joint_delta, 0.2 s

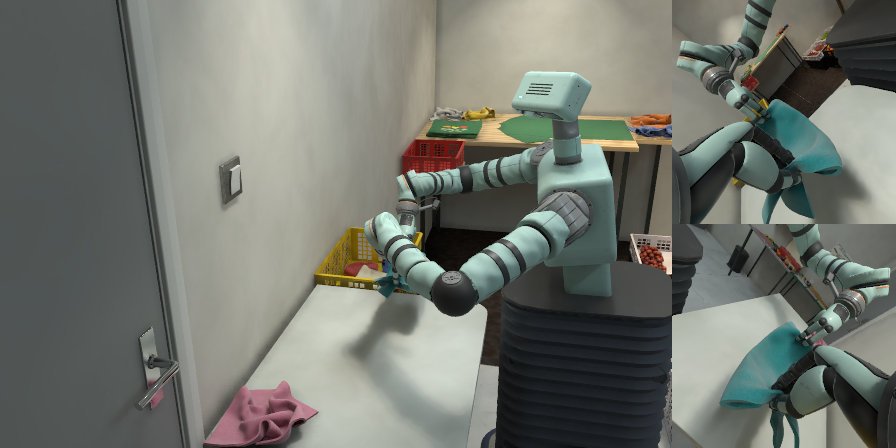R joints 67 41 -51 104 107 -78 -1, 454 -8 257, 0 4 -100, 1 100 4, 2, tips 9 28 105, 16 42 105, 3 43 104. L joints 55 59 -41 108 122 -81 -17, 454 140 257, 0 -4 -100, 0 100 -4, 4, tips 13 -26 105, 18 -42 106, 4 -43 104. Torso joints 213. Base. Camera 153 1629 997, 28 -89 -36, -96 -28 -3

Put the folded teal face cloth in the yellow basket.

R500500500500500500501498t506523492i501486494m501494497 L500500500500500500500496t503475491i497515493m500506497 B500437500
